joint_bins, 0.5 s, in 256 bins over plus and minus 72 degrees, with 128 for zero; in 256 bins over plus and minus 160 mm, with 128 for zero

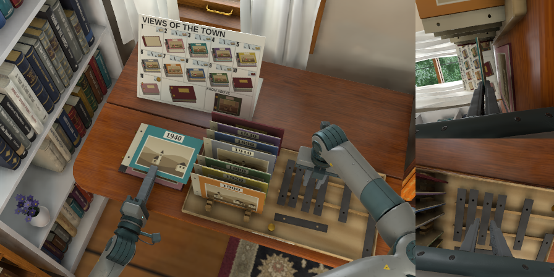R joints 76 96 -81 105 -89 84 46, 407 -630 56, 1 1 -100, -59 -80 -1, 26. L joints 19 1 -52 109 -22 -36 -56, 606 -185 66, 80 -60 0, 0 0 -100, 4. Torso joints 572. Base. Camera -27 -204 1305, 48 -12 -87, -32 -94 -4

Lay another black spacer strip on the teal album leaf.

128 128 128 128 127 128 129 52 128 128 128 128 128 128 128 1 128 128 128 128
